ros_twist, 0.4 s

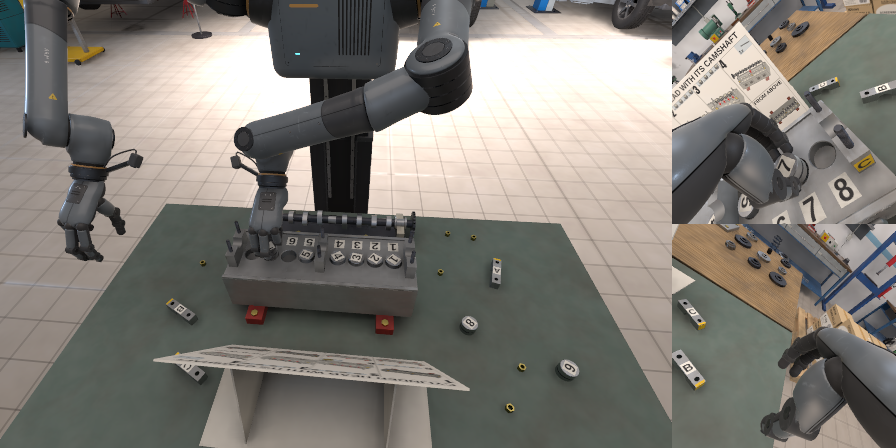R 473 -458 185, 1 1 -100, 99 -17 0, 61, tips 16 8 124, 27 85 125, 6 85 125, -13 40 66. L 424 -123 148, 0 1 -100, -100 1 0, 28, tips 16 -24 123, 25 -69 125, 6 -68 125, -14 -43 56. Base. Camera 917 85 704, -72 -8 -69, -9 100 -2

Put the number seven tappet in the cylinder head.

right_twist: {linear: {x: 0.000, y: 0.000, z: 0.000}, angular: {x: 0.00, y: 0.00, z: 0.00}}
right_gripper: {position: 0.061}
right_thumb: {thumb_x: 0.000, thumb_y: 0.000, thumb_z: 0.000}
right_index: {index_x: 0.000, index_y: 0.000, index_z: 0.000}
right_middle: {middle_x: 0.000, middle_y: 0.000, middle_z: 0.000}
right_ring: {ring_x: 0.000, ring_y: 0.000, ring_z: 0.000}
left_twist: {linear: {x: -0.001, y: -0.002, z: -0.035}, angular: {x: 0.00, y: 0.00, z: 0.00}}
left_gripper: {position: 0.013}
left_thumb: {thumb_x: 0.000, thumb_y: 0.000, thumb_z: 0.000}
left_index: {index_x: 0.000, index_y: 0.000, index_z: 0.000}
left_middle: {middle_x: 0.000, middle_y: 0.000, middle_z: 0.000}
left_ring: {ring_x: 0.000, ring_y: 0.000, ring_z: 0.000}
cmd_vel: {linear: {x: 0.000, y: 0.000}, angular: {z: 0.000}}
